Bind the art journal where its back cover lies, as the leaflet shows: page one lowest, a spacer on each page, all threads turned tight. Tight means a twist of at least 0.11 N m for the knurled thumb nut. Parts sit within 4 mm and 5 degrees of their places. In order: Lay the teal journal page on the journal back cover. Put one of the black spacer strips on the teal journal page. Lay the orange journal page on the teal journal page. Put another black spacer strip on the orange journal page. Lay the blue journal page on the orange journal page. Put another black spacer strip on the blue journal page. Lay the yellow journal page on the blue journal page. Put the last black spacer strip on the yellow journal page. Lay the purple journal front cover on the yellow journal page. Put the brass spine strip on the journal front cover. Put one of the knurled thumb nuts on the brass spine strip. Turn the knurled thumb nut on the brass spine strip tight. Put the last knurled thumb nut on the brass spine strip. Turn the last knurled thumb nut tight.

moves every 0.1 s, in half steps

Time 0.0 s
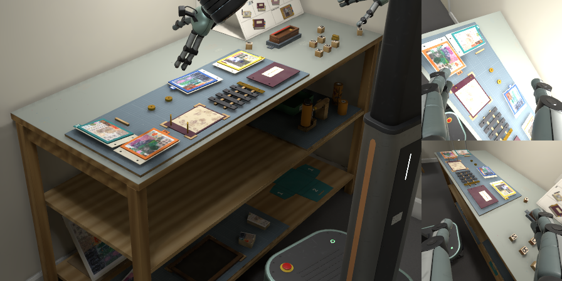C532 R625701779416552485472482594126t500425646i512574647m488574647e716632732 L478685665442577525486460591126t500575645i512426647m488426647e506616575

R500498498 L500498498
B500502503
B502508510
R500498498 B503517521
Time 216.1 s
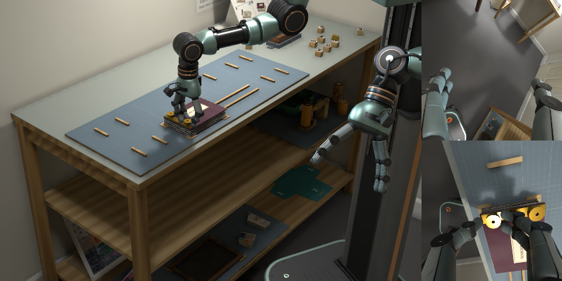C532 R485740654500600500426500567028t500477645i512522646m488522646e557669685 L572685509463577449409460506126t500575645i512426647m488426647e666616516

R501498504500382500500
R501498504500382500500
R501498504500384500500
R499498504500382500500
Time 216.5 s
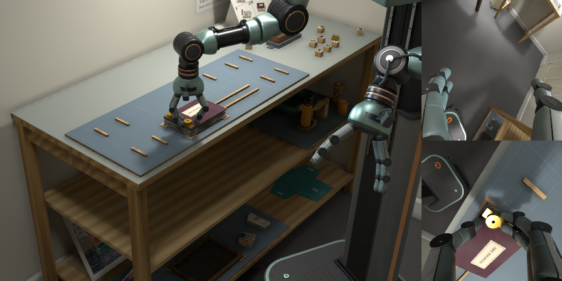C532 R485740654500600500400500491029t500476645i512522647m488522646e557669686 L572685509463577449409460506126t500575645i512426647m488426647e666616516

R499500504500382500500
R499500504500384500500
R499498504500382500500
R499498504500384500500
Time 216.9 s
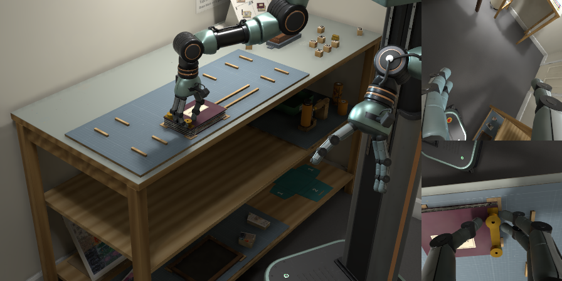C532 R484740654499600500439500420029t500476645i512522647m488522646e557669686 L572685509463577449409460506126t500575645i512426647m488426647e666616516

R500498502500384498500
R498498502500384498500
R498498502500384500500
R500500502500384500500
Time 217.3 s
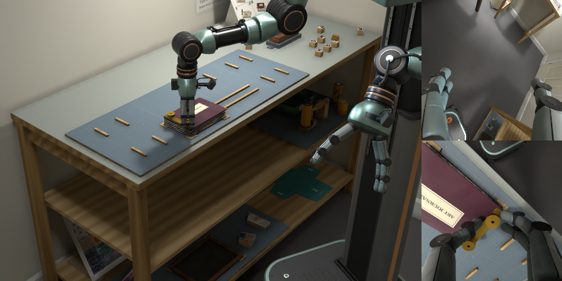C532 R484740654500600500517500401029t500476645i512522647m488522646e556669686 L572685509463577449409460506126t500575645i512426647m488426647e666616516

R500500502500382500500
R500498500500384500500
R500498500500382500500
R500498500500382500500
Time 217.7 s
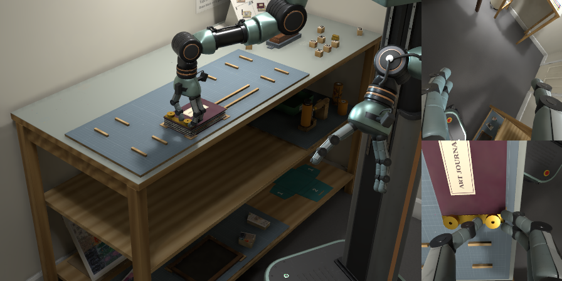C532 R484740654500600500584500446029t500476645i512522647m488522646e556669686 L572685509463577449409460506126t500575645i512426647m488426647e666616516

R500498500500382500500
R500500500500384500500
R502500500500390500500
R502498500500426500500
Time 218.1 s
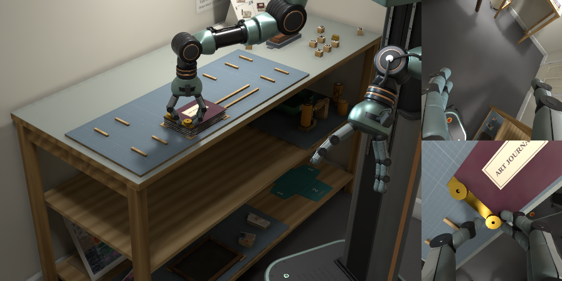C532 R484740654500600500598500520029t500476645i512522647m488522646e556669685 L572685509463577449409460506126t500575645i512426647m488426647e666616516

hold
hold
hold
R502500502498502500500t500508500i500492500m500493500
R502500500498504500500t500503500i500499500m500499500
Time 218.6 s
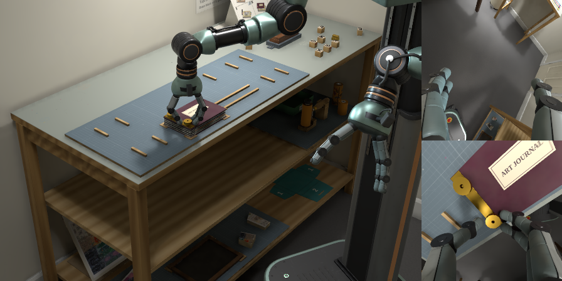C532 R484740654500600500597500525023t500479645i512519647m488520646e556669685 L572685509463577449409460506126t500575645i512426647m488426647e666616516

R502500502500508500500t500509497i500493498m500493498
R500498502500514500500t500505500i500495500m500496500
R500498502500528500500t500501500i500496500
R502498502500548500500t500499501i500501500m500502501
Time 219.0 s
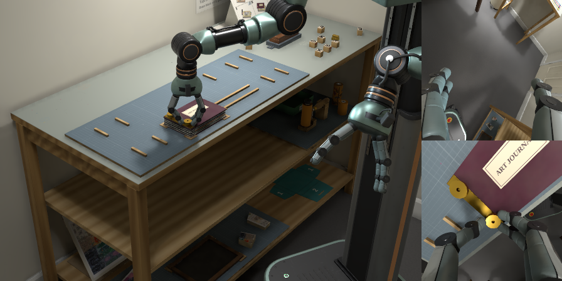C532 R484740654500600500599500511018t500482645i512517647m488517646e556669685 L572685509463577449409460506126t500575645i512426647m488426647e666616516

R501498504500580500500t500508497i500494497m500495498
R501500504500606500500t500517492i500488495m500489495
R501500504500620500500t500523489i500484494m500484494
R503498505500624500500t500520490i500485494m500486495
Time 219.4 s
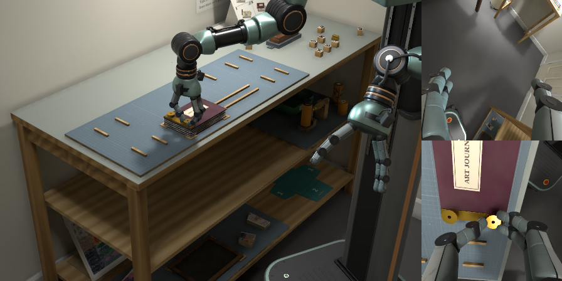C532 R484741654500600500581500441013t500485644i512515645m488514645e556669685 L572685509463577449409460506126t500575645i512426647m488426647e666616516

R504498503498622500500t500520490i500484494m500486495
R504498503500624500500
R504498503500624500500
R504498503500624500500
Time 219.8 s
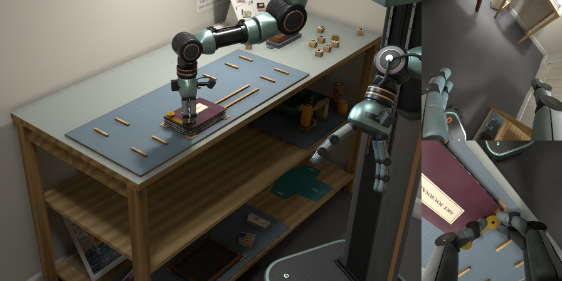C532 R484741655500600500507500400013t500485644i512515645m488514645e556669686 L572685509463577449409460506126t500575645i512426647m488426647e666616516

R504498501500624500500
R504498501500624500500
R504498501500624500500
R504498499500626500500
